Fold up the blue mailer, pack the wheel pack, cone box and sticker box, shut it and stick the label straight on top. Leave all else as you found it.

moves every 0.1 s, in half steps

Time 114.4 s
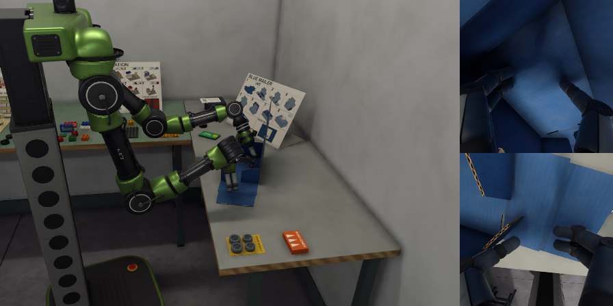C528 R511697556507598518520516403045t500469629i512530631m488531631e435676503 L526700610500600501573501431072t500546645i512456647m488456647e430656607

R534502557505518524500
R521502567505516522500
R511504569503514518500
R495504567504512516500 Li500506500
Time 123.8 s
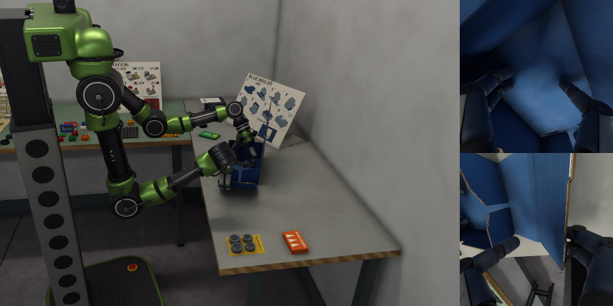C528 R507688551506593535486536408046t500468629i512531631m488531631e424678499 L526700610500600501573501431071t500545645i512456647m488456646e430656607

R509440550
R511444554
R510448556 Lm500510501
R512456562 Lt500501501i500497501
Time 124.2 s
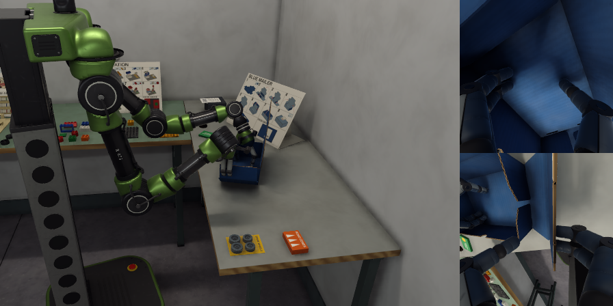C528 R508678560506593535486536408046t500468629i512531631m488531631e432677502 L526700610500600501573501431071t500545645i512456646m488456646e430656607

R512466568
R512474573
R513480575
R514482576m500499500
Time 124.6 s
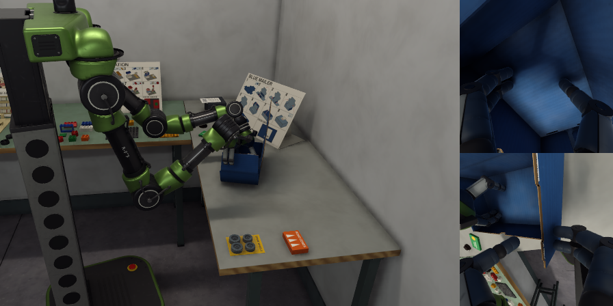C528 R510673572506594535486535407046t500468629i512531631m488531631e438675506 L526700610500600501573501431071t500545645i512456646m488456646e430656607

R515484574 Lt500502501
R511488554
hold
hold
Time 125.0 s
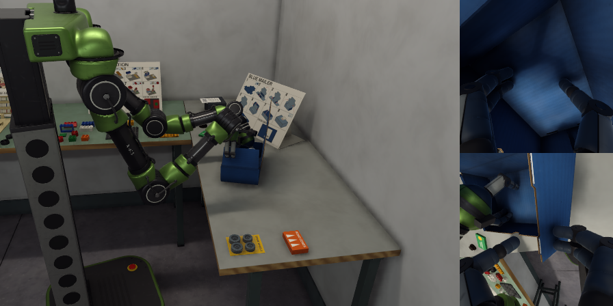C528 R511671580506594535486535407046t500468629i512531631m488531631e443673511 L526700610500600501573501431071t500545645i512456647m488456646e430656607

Lt500502501
hold
R500504496m500498500
R496516463
R492528426 Li500496501
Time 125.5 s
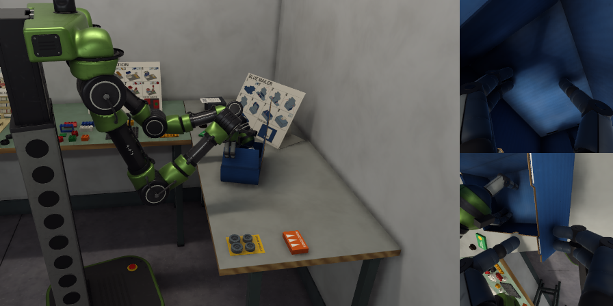C528 R511671579506593535487536408046t500468629i512531631m488530631e442674510 L526700610500600501573501431071t500545645i512456647m488456646e430656607

R486536396
R484538386
R484538386
R484540386m500501500 Lt500503501
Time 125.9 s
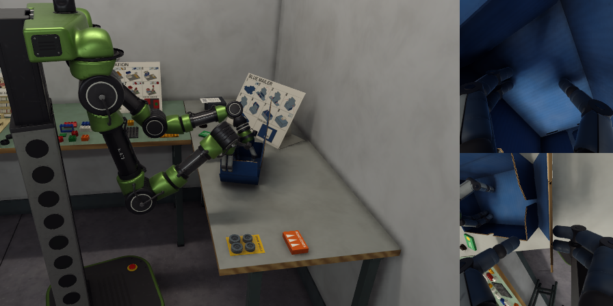C528 R508677560506593536486536408045t500468629i512531631m488529631e433677502 L526700610500600501573501431071t500545646i512456647m488456647e430656608

R484540386
R485532388499500498500t500503500i500497500m500498500
R488492401503502480500t500503499i500498499m500497499
R496448415504506462500t500502500i500498500m500498500
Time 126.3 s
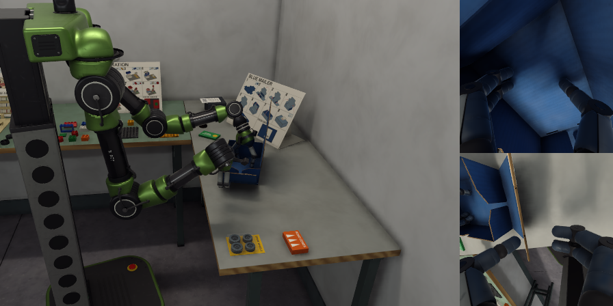C528 R505681540509593537487538408042t500470629i512529630m488529631e424678498 L526700610500600501573500431071t500545646i512456647m488456647e430656608

R504420425505510448500t500503499i500497499m500497499 Li500496500
R514414423504514445500t500500501i500500501m500500501
R527424418502516445500m500501500
R538442413501516450500i500501501
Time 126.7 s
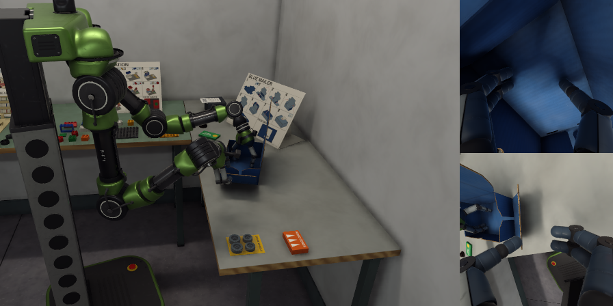C528 R508667527540583538494544410040t500471629i512528631m488527631e415678497 L526700610500600501573500431071t500545646i512456647m488456647e430656608

R545488424503512460500 Lt500503500
R542532444504506473500 Li500496500
R523574487506496489500
R500592526506488504500 Lm500509501
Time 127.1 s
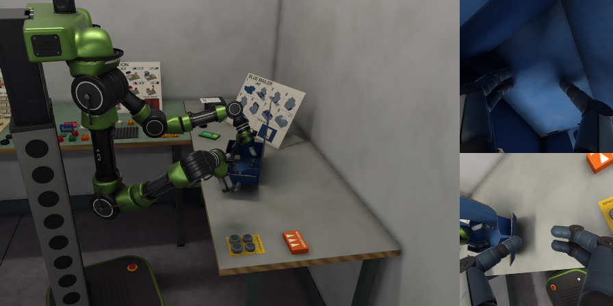C528 R514669516556573539499547412041t500470630i512528631m488528630e411678498 L526700610500600501573501431072t500545645i512456646m488457646e430656608

R479598556508482514500
R469594568507480519500 Lm500508501
R461590574506478521500
R460582572504478520500 Li500498501
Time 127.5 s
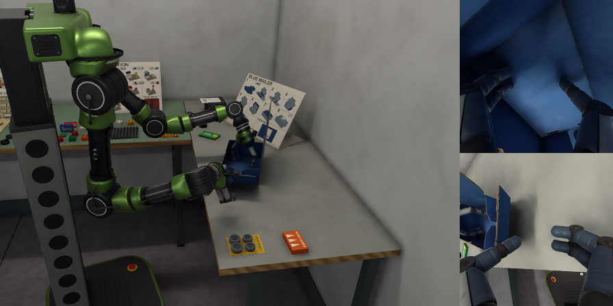C528 R509685526545576548504551414041t500470630i512528631m488528630e405678499 L526700610500600501573501431073t500545645i512455646m488457646e430656608

R472558552502484514500
hold
R499510509 Lt500502501i500499501
Lm500507501
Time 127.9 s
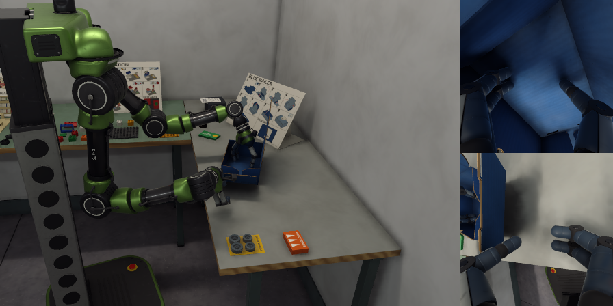C528 R505692533537578551507552415041t500470630i512528631m488528630e403677498 L526700610500600501573501431073t500545645i512455647m488457646e430656608

hold
R504500509503498501500
R509492544508496499500 Li500500501
R515484585516494498500
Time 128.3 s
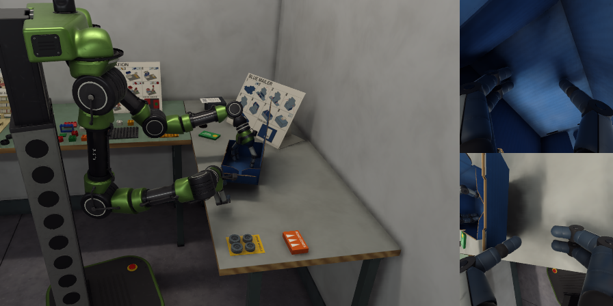C528 R505691536536576553508554416041t500470630i512528631m488528630e403677498 L526700610500600501573501431072t500545645i512454647m488456647e430656608

R520476615521492498500 Li500501500
R521474627523492497500t500501500
R522474629523492497500 Lm500507501
R520476625525492497500 Li500502500
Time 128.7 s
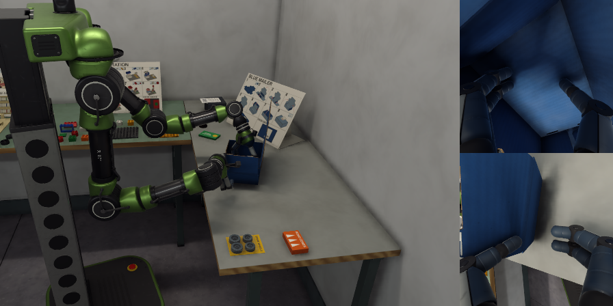C528 R508686558534569564513564424040t500471630i512528631m488528630e408678496 L526700610500600501573501431072t500545645i512455647m488457646e430656608

R516484599523492497500
R512494568521492498500 Lm500506501
R509500544516494498500t500499500
R508502536516494498500 Li500503501
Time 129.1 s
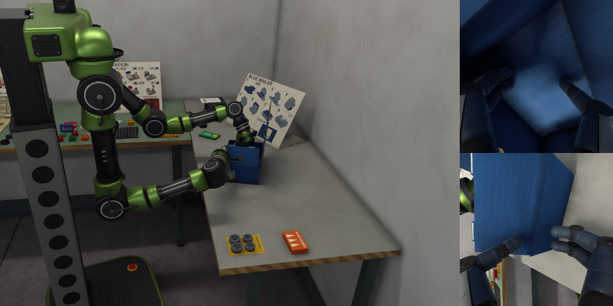C528 R510684570532560573517572433039t500473629i512528631m488528630e413678496 L526700610500600501573501431072t500545645i512455646m488457646e430656608

R507504534514496498500t500498500
R507506534513496499500t500497501
R506508530494502500500
R505512524474508504500t500497502 Li500504500
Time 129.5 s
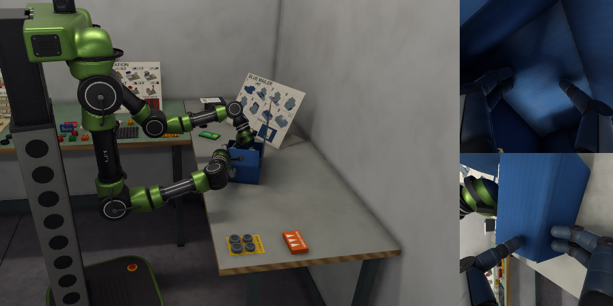C528 R510685575532557576518575436040t500472628i512528631m488528630e415678497 L526700610500600501573501431072t500545645i512455647m488457646e430656608

R507512519457514506500t500497502 Lm500505501
R508514514452518509500
R509518511447520508500 Li500504500
R508522510445520509500i500499500 Li500505500
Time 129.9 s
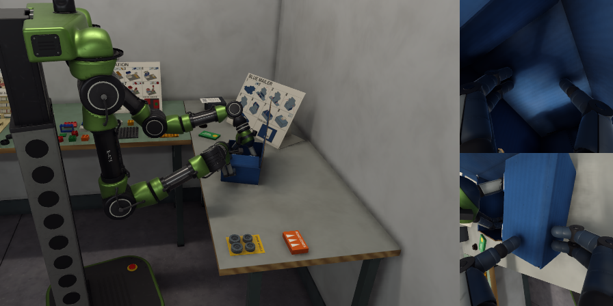C528 R511687576535575557509557419042t500469630i512529631m488528630e418678498 L526700610500600501573501431072t500545645i512455646m488457646e430656608

R508522510445520509500
R509522507445520509500 Lm500504501
R509524507447520508500t500501500
R509528505449520508500
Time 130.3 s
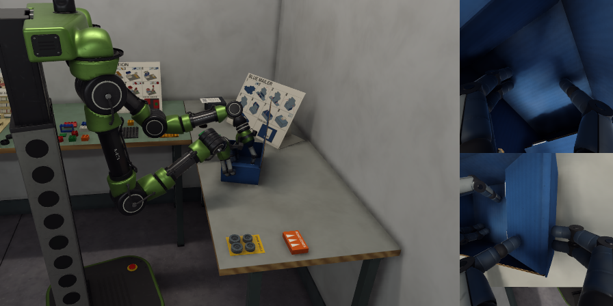C528 R512691577536590526497529404042t500469630i512528631m488528630e425678503 L526700610500600501573500431072t500546645i512456646m488457646e430656608

R508530503451520507500t500502500
R507530501451518507500 Lt500501501
R507530501459514506500m500499500 Lm500503502
R507530501470512506500t500502499i500500499
